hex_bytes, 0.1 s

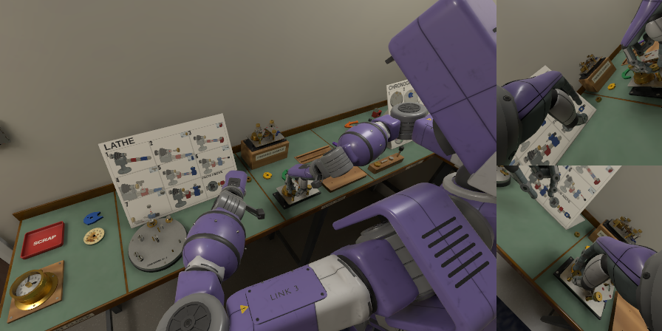R 167 637 573, 0 100 -1, -67 0 74, 8, tips 14 35 124, 24 59 125, 5 58 125, -10 42 56. L -27 591 537, -2 89 45, -9 44 -89, 11, tips 15 -28 124, 16 -66 125, 7 -44 74, -10 -40 66. Base. Camera 713, 0 67 74, 100 0 0

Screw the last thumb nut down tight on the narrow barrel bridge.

8007F67FD7F17FE93AFFF800800800800800800800800800800800800800800800800800800E19800800800800800800800800800800800800800800800
